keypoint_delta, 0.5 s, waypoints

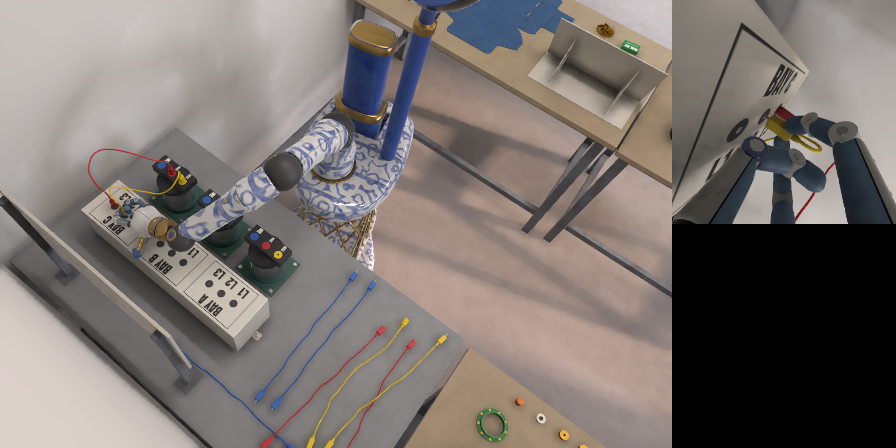R -498 1320 740, -78 38 50, -31 -93 22, 20, tips 0 28 99, 11 4 142, -13 5 145. Base. Camera 1488, 7 87 48, 100 -8 0

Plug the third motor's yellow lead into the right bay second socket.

R500501500504515497494486504t500500500i513508501m491507500 B500500500
